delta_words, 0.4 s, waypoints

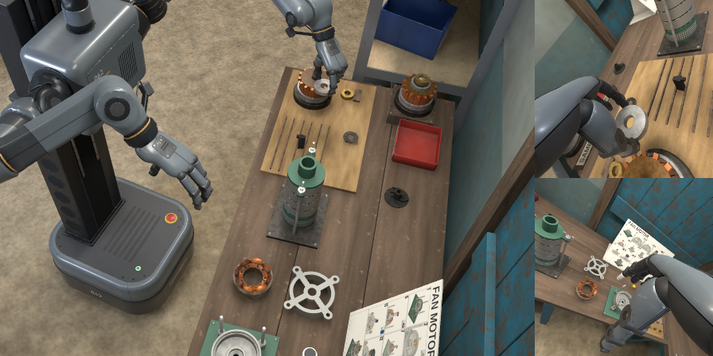R -125 958 700, 0 100 0, 91 0 -41, 96, tips 17 -13 122, 29 106 123, 6 107 125, -18 107 121. L 236 1196 1243, 1 100 1, -57 0 82, 34, tips 16 -12 124, 27 -81 125, 6 -45 64, -14 -43 57. Base. Camera 2143, 4 80 60, 100 -5 0

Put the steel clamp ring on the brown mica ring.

R right 0 tipaway 0 L left 15 down 6 away 79 tipaway 0 close 15t502485499i499515498m500500500r500500500 B500500500
